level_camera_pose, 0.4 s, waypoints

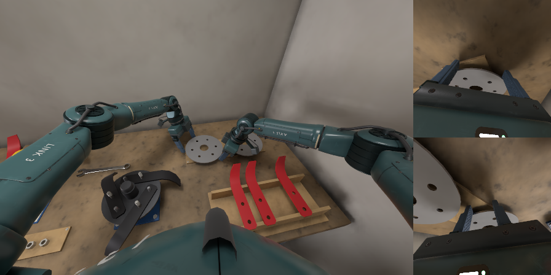R 77 501 424, -32 94 14, -39 0 -92, 46. L -90 498 494, 30 94 -12, 39 0 92, 98. Base. Camera 527, 0 68 73, 100 0 0
R519625356468594514461500408046 L477625373530594488539500592098 B500500500

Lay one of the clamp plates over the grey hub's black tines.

R518625356468594514461500408046 L479625373531594487539500592098
